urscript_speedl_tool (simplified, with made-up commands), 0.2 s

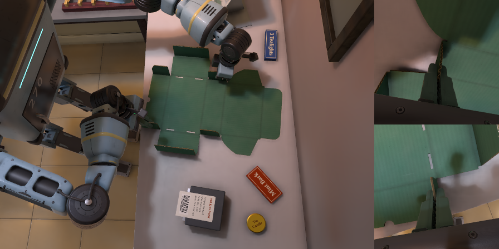R -217 949 311, 41 91 -8, -15 -1 -99, 2. L 33 961 495, -23 97 3, -14 0 -99, 2. Base. Camera 1005, -8 95 30, 100 9 0

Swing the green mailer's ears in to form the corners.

right: speedl(in_tool([0.011, -0.001, 0.002, 0.00, -0.19, 0.00]), a=5)
right: rq_move(248)
left: speedl(in_tool([-0.002, -0.001, -0.005, 0.01, 0.09, 0.02]), a=5)
left: rq_move(248)
set_base([0.000, 0.000, 0.00])
